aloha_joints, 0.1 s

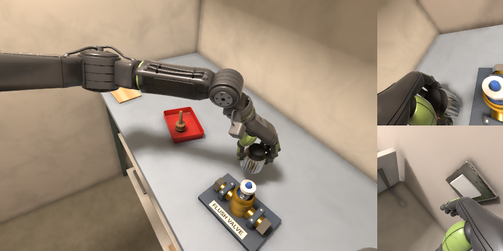R joints 29 7 -4 123 -13 -59 90, 589 -227 1212, 90 42 -7, 43 -87 25, 96, tips 15 -12 123, 21 106 124, 4 106 125, -13 107 122, -28 104 102. L joints 69 20 -70 68 58 -58 15, 635 48 916, 0 -1 -100, -85 52 0, 50, tips 15 -15 124, 21 -81 125, 3 -80 125, -13 -73 121, -28 -74 109. Torso joints 445. Camera 290 -188 1359, 37 64 -67, 89 -46 6
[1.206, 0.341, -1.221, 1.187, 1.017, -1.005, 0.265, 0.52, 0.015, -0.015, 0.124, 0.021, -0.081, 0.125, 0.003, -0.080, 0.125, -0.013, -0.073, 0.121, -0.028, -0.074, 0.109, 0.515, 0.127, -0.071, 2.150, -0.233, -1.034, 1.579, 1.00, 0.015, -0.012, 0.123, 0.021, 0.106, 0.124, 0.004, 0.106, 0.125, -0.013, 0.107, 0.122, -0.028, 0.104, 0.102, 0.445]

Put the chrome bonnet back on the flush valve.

[1.248, 0.339, -1.222, 1.337, 0.889, -1.156, 0.566, 0.37, 0.018, -0.047, 0.116, 0.020, -0.059, 0.121, 0.004, -0.068, 0.122, -0.013, -0.073, 0.121, -0.028, -0.075, 0.109, 0.514, 0.127, -0.071, 2.149, -0.233, -1.034, 1.579, 1.00, 0.015, -0.012, 0.123, 0.021, 0.106, 0.124, 0.004, 0.106, 0.125, -0.013, 0.107, 0.122, -0.028, 0.104, 0.102, 0.446]
